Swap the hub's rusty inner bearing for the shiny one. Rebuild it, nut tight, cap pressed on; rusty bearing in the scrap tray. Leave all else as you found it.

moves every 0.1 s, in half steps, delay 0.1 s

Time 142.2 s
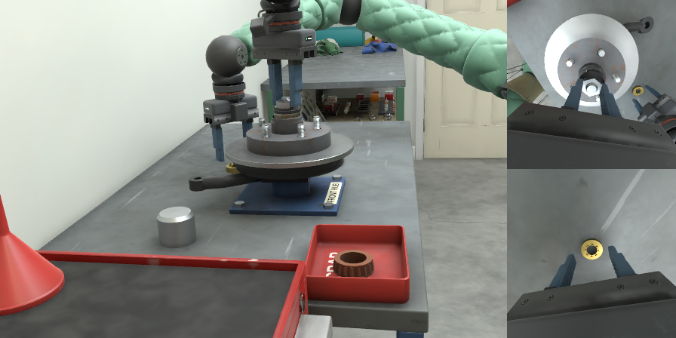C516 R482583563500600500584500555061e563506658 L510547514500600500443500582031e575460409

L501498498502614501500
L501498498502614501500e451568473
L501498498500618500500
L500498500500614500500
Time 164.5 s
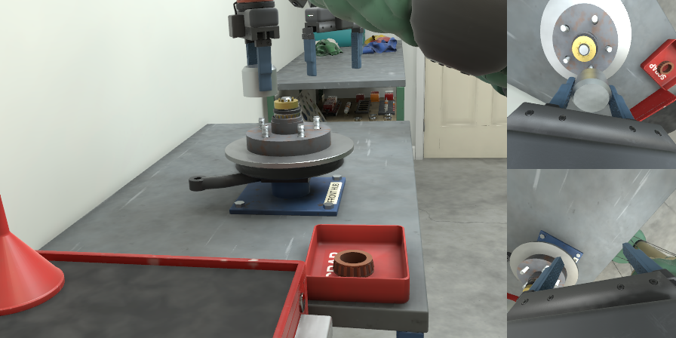C516 R537539559501600500584500555110e590494672 L502535508500600499525499403059e552502395

L539494533
L523508516
L512512503
L504508499
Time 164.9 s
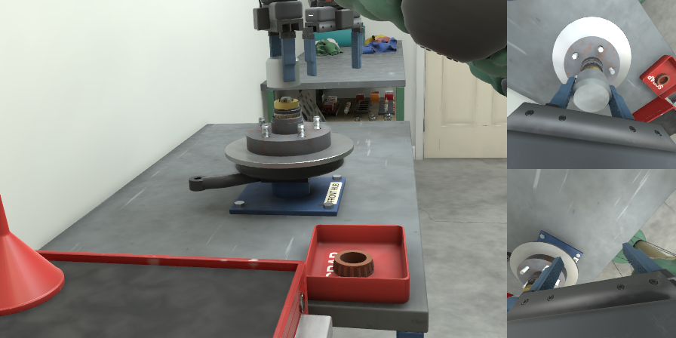C516 R537539559501600500584500555110e590494672 L509536514500600499524500403059e551502397

hold
hold
hold
hold
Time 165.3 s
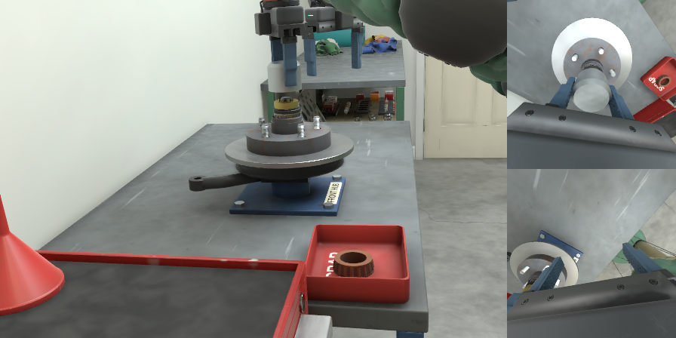C516 R537539559501600500584500555110e590494672 L509537514500600500525500403059e551502397

L503510495
L504522493
L503534495e493520496
L503538497e492520500
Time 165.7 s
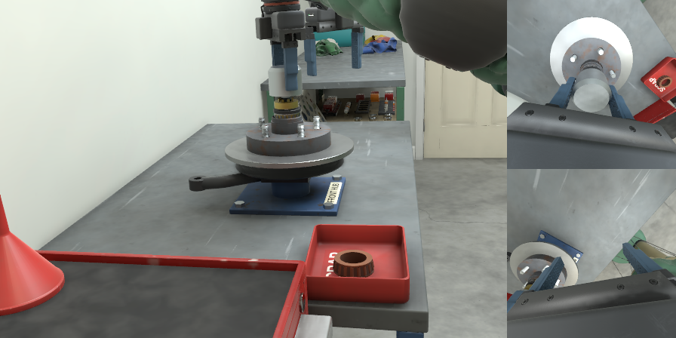C516 R537539559501600500584500555110e590494672 L510540514500600500525500403059e550504396

L502538499
L502536499
L502526499
L502518499
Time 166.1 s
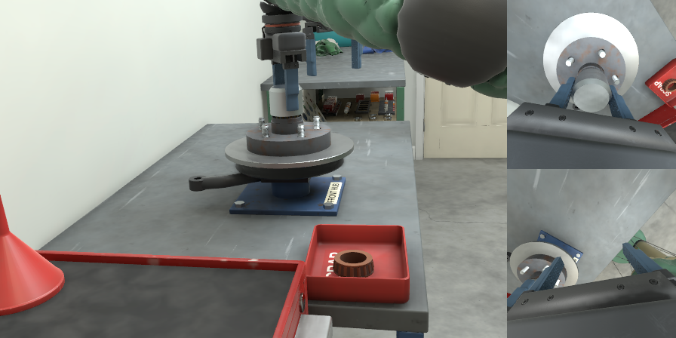C516 R537539559501600500584500555110e590494672 L510549514500600500525500403059e549508395

L502514499
L502516499
R501498498 L502520499501500498500
L503524497
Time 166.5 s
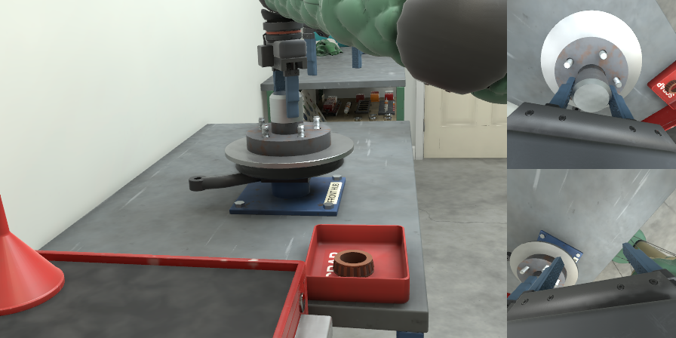C516 R538539559500600500584500555110e590494672 L510551514499600500525500403059e549509395

hold
L503520497
hold
hold
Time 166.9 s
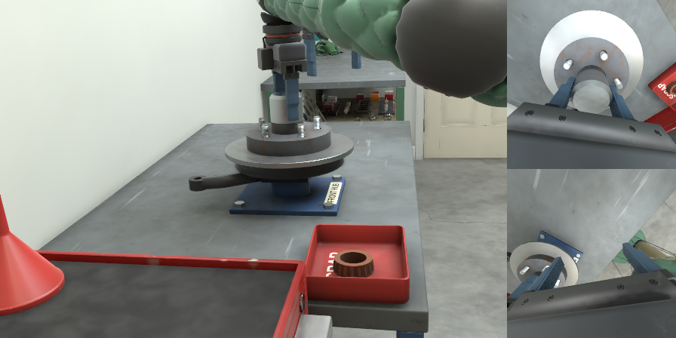C516 R537539559501600500584500555110e590494672 L510552514500600500524500403059e549509394

L503508497
L503502497
L503496497
L503492497
L503490497
hold
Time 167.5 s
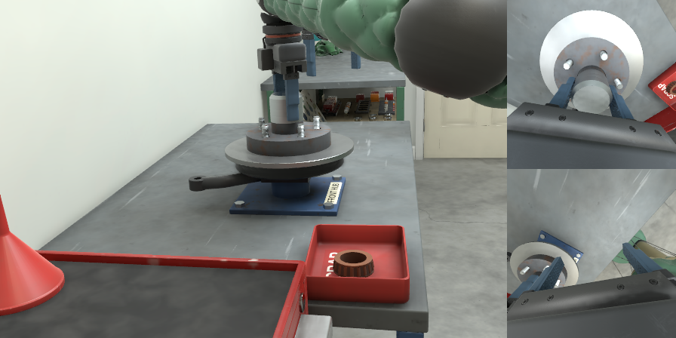C516 R537539559501600500584500555110e590494672 L510552514500600500524500403059e549509394

hold
L502496499
L502496499500500500500
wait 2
L503496497500500500522
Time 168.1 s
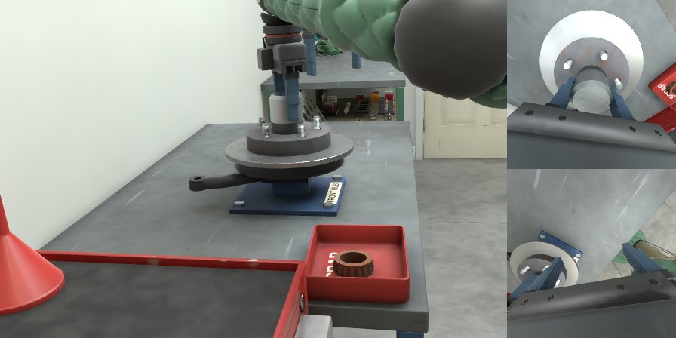C516 R537539559500600500584500555110e590494672 L510552514500600500524500403059e549509394

hold
hold
hold
L502488499500500500529
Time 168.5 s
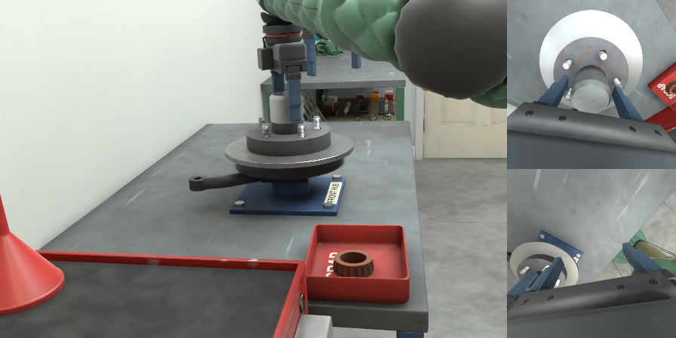C516 R537539559501600500584500555110e590494672 L510552514500600500524500403081e549509394

L502464499
L502440499
L503424497
L503424488
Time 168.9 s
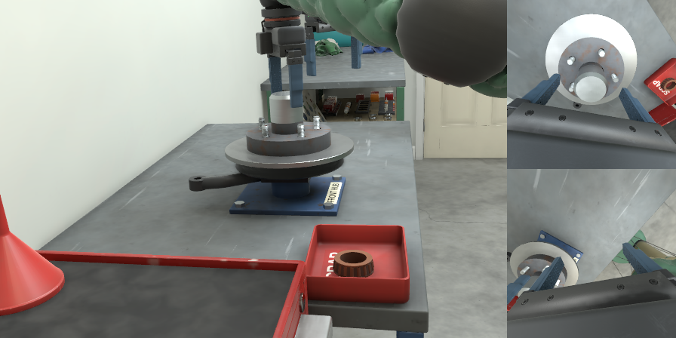C516 R537539559501600500584500555110e590494672 L510541514500600500524500403110e550505396

L506448470e514484487
L508478446e518500463
L512496421e524516440
L515506403e530524425
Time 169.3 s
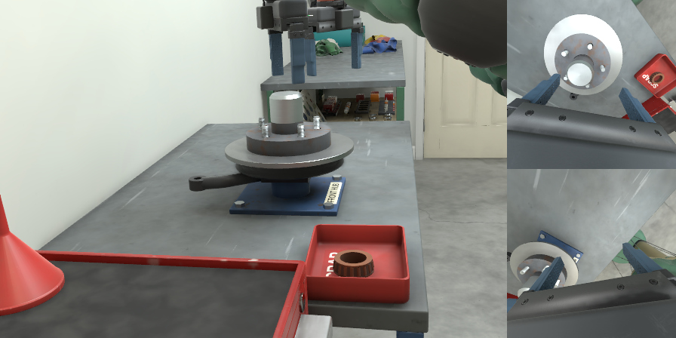C516 R537539559500600500584500555110e590494672 L511534503500600500524500403110e555503387

L517510395e536528418
L517510397e539528421
L515510396e543530422
L514510398e544532427
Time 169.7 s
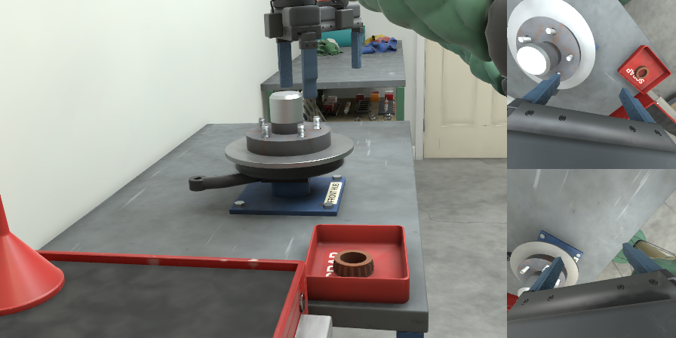C516 R537539559500600500584500554110e590495673 L514537480500600500524500403110e565508368

L514508407e541528436
L511506424e536522449
L509504449
L507502467
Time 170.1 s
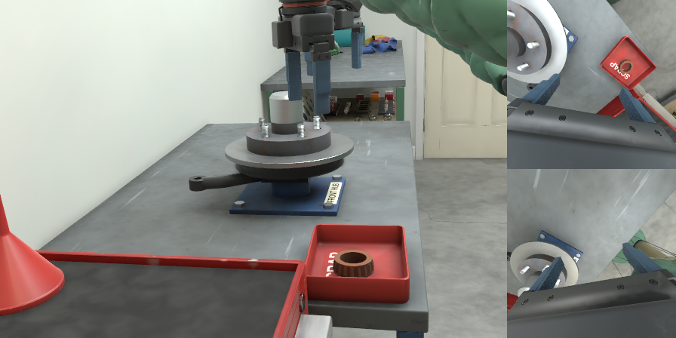C516 R537539559500600500584500554110e590495673 L516539464500600500524500403110e574512356

L505500481
L503498490
L503498495
hold
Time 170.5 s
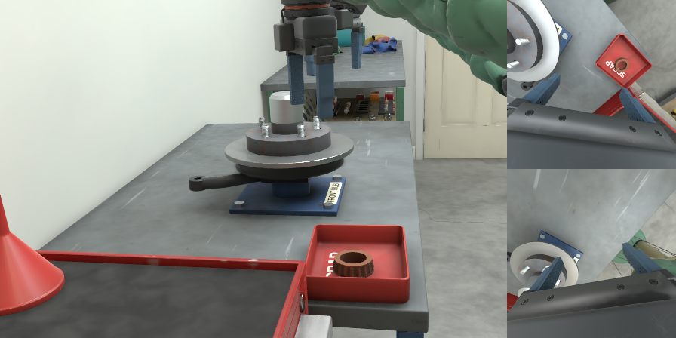C516 R537539559501600500584500555110e590495673 L516539461500600500524500403110e576513354

hold
hold
hold
hold
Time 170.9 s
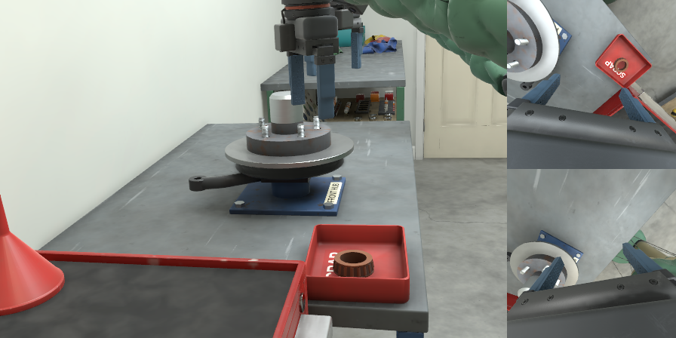C516 R537539559501600500584500555110e590495673 L516539461500600500524500403110e576513354

hold
hold
hold
hold
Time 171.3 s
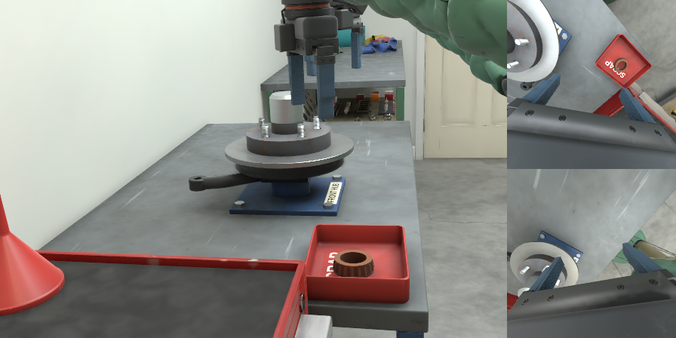C516 R537539559501600500584500555110e590495673 L516539461500600500524500403110e576513354

done
